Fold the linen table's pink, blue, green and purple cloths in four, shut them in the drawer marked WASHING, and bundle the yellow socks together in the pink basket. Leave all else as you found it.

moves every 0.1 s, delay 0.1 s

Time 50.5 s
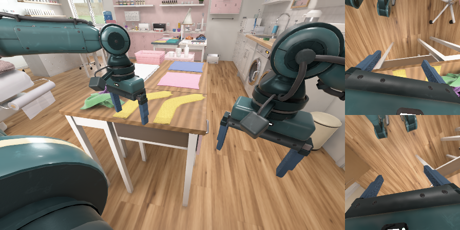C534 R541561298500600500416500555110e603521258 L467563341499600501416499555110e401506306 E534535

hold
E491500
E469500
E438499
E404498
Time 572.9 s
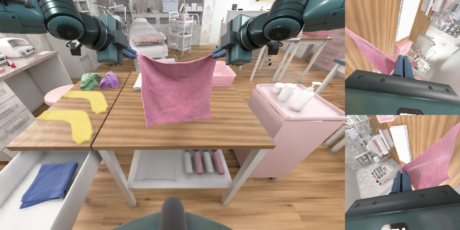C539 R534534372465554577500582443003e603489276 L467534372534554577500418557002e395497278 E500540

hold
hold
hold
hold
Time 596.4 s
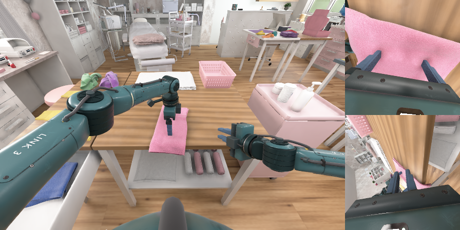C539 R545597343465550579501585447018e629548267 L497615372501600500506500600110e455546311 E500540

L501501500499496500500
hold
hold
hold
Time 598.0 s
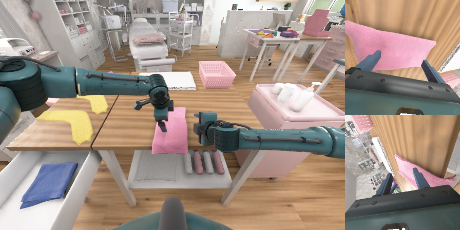C539 R522596357478552583500585447055e606554295 L490599367506590544502456590110e424527309 E500540

R488499509500502498500 L491494495516501498500e482491493
R490499508500502498500e485499511 L490494496516501497500
R491499507500502499500e486497510 L489496495516501498500
R492500506500502499500 L488496495516500498500
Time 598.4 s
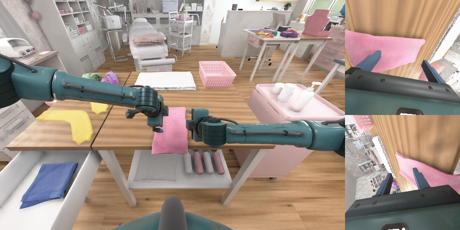C539 R517595361482552583500585447055e600553300 L486597365510576564502436576110e416525305 E500540

R495500504500502499500 L488498495516500498500
R497500503500502499500 L488498496516501498500
R498500502 L491499496513501498500
R499500501500501499500 L493499498509500498500
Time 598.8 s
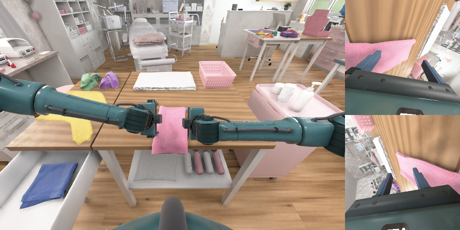C539 R516595362485553584500585447055e597553302 L481596362513560579500420560110e408530303 E500540

L496500499
L499500500502500500500
hold
hold
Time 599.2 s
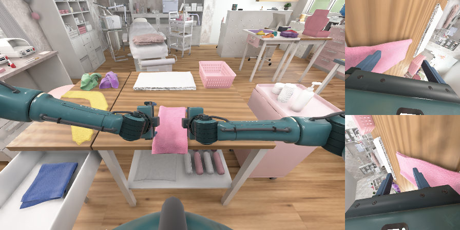C539 R516595362486553584500585447055e596553302 L480596362514556582500418557110e407532302 E500540

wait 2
R500500501
hold
L500500501
hold
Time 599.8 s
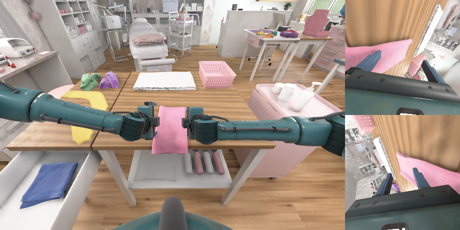C539 R516595363486553584500585447055e596553302 L480596362514556582500418557110e407532302 E500540

hold
hold
B496500500
B485501500
B470503499
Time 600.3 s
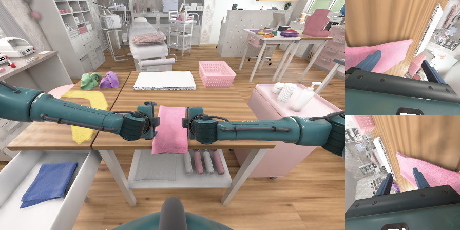C539 R516596362486553584500584446055e596553301 L480596362514557581500418557110e407532302 E500540

L500498498500500500500 B456505499
B447506499
L500499499 B443506499
B443505498
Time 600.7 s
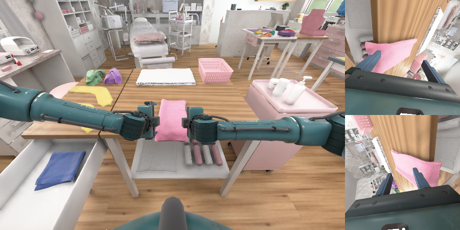C539 R516596363486553584500585447055e596553302 L480596362514557581500418557110e407532302 E500540

B449505498
B459504499
B474503500
B489501500
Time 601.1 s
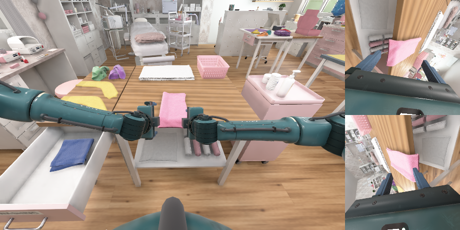C539 R516595363486552584500585447055e596553302 L481595363514556582500418557110e407532303 E500540

hold
R500501502500500500500
hold
hold
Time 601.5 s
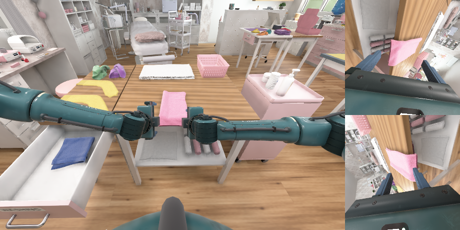C539 R516595363486552584500585447055e596553302 L480596362514557581500418557110e407532302 E500540

hold
hold
R500505500503500500500 L500505500503500500460
R500512500506500500500 L500511501506500500460
R500519501508500500500 L500518502509500500460
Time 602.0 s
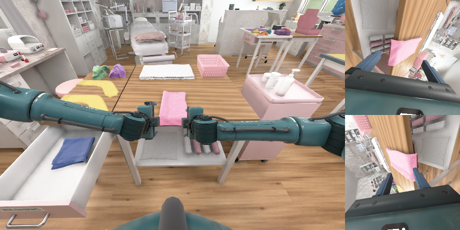C539 R516597363486550585500586449055e596556301 L480597362514554583500416555102e408535303 E500540

R500522502511500500500 L500521503512499500460
R500523503512499499500 L500522503514499500467
R499523503513499499500 L500521504515499500500
R500522505513500500500 L501521505515500500500e512528502
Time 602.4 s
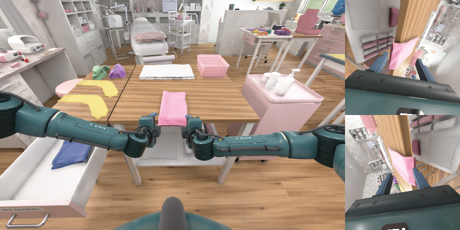C539 R515606364486536592501593464055e594565299 L481606364513539591500408539066e410547304 E500540

R500522506513500500500 L502520507514500500500
R499520507513499500500 L501519509514499500500
R498520508513499500500e485518498 L501519510514499500500
R497516513512500500500 L503516513513500500500e514528497
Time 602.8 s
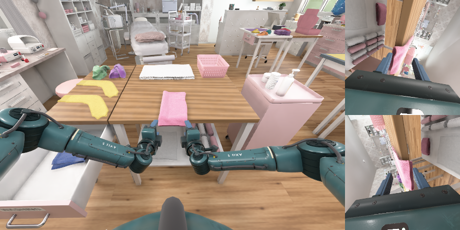C539 R515615367485518597500598482055e589574298 L481614367513518597500402519055e417559304 E500540

R497513516510500500500 L503512517511500500500e512527495
R498509515507500500500 L502508515507500500500e509519496
R499506511504500500500 L502505511504500500500
R499502506 L501502506502500500500
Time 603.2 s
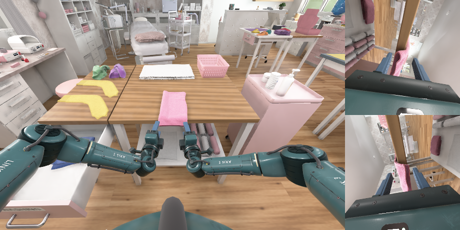C539 R514620373485504599500600496055e582578298 L483619373513505599500400505055e421567303 E500540

hold
hold
hold
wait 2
R500500501
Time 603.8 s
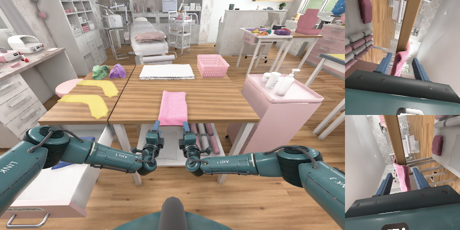C539 R514620374485504599500600496055e582578298 L483619374513503599500400504055e422568303 E500540

hold
R500500501
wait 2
R500500503 L500500504
R500500506501500500500 L501501507
